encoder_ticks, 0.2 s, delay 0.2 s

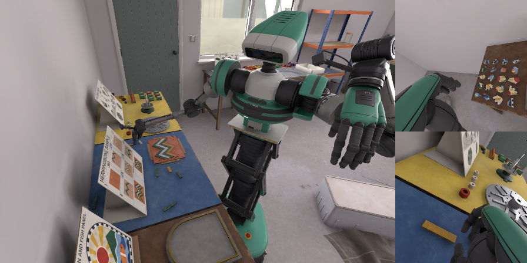R joints 1 36 21 66 -5 -77 105, 296 -700 25, 17 -12 -98, -58 -82 0, 11, tips 18 29 107, 17 66 108, 7 44 74, -10 40 66, -21 39 60. L joints 82 58 -33 106 66 -115 40, 444 318 564, 0 0 -100, -98 -19 0, 96, tips 15 12 123, 21 -106 124, 4 -106 125, -13 -107 122, -28 -104 102. Torso joints 384. Base. Camera 942 268 837, -69 -48 -55, -58 81 3
2062,2462,2290,2795,1989,1171,3248,11,18,29,107,17,66,108,7,44,74,-10,40,66,-21,39,60,2984,2704,1677,3256,2798,739,2504,96,15,12,123,21,-106,124,4,-106,125,-13,-107,122,-28,-104,102,384,0,0,2048

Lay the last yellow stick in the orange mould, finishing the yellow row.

2228,2485,2221,2561,1956,1275,3245,11,18,29,107,17,66,108,6,44,74,-10,40,65,-21,39,60,2983,2706,1679,3258,2799,739,2504,96,15,12,123,21,-106,124,4,-106,125,-13,-107,122,-28,-104,102,384,0,0,2048
